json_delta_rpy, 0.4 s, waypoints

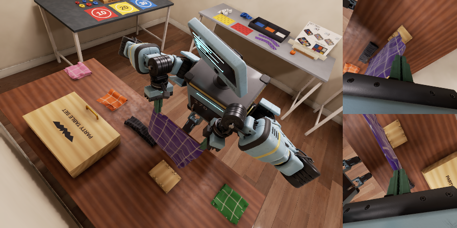R 432 -126 385, 9 20 -98, 95 -32 2, 2. L 429 124 380, 9 -14 -99, 87 50 0, 2. Base. Camera 871 170 1005, -57 -29 -76, -63 75 19

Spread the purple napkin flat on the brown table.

{"right": {"position": {"x": 0.4, "y": 0.0, "z": 0.4}, "rotation": {"roll": -0.4, "pitch": -0.2, "yaw": 0.0}, "grip": 0.04}, "left": {"position": {"x": 0.2, "y": 0.2, "z": -0.2}, "rotation": {"roll": -0.1, "pitch": -0.1, "yaw": 0.1}, "grip": 0.00}, "base": {"forward": -0.2, "left": 0.0, "turn_left": 0.0}}
